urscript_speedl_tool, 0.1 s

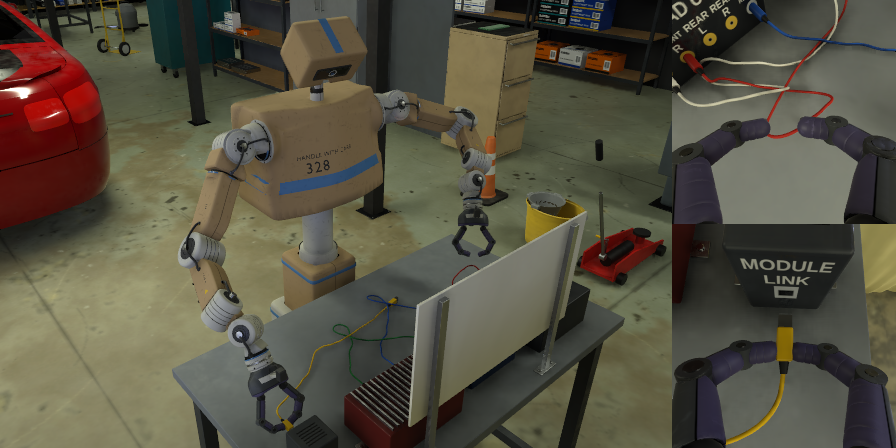R -113 1020 932, 40 79 -47, -77 0 -64, 8, tips 0 -12 129, 0 12 130. L 416 953 1537, -2 78 -62, -100 0 3, 22, tips 0 19 130, 0 -19 131. Base. Camera 1054, 0 48 88, 100 1 0

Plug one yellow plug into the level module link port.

speedl(in_tool([0.033, -0.003, 0.026, 0.00, 0.00, 0.00]), a=5) # right
rq_move(255) # right
set_thumb([0.000, 0.000, 0.000]) # right
set_index([0.000, 0.000, 0.000]) # right
speedl(in_tool([0.000, -0.004, 0.002, 0.00, 0.00, 0.00]), a=5) # left
rq_move(211) # left
set_thumb([0.000, 0.000, 0.000]) # left
set_index([0.000, 0.000, 0.000]) # left
set_base([0.000, 0.000, 0.00])
